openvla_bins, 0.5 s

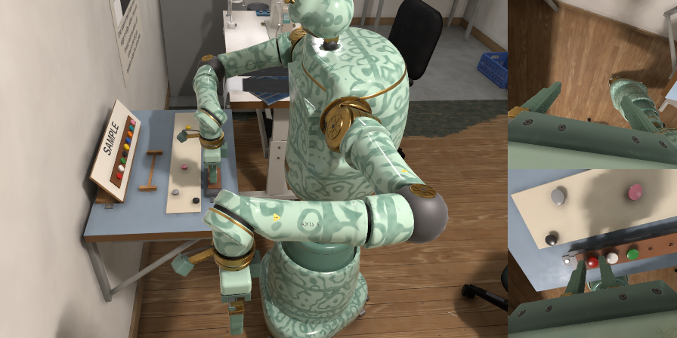R -123 19 1239, -3 77 64, -9 -64 76, 24. L -37 234 742, -3 77 64, -12 -64 76, 110. Base. Camera 1712, 3 -77 -64

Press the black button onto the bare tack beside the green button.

95 156 85 128 128 128 66 128 128 128 128 128 128 255 128 128 128
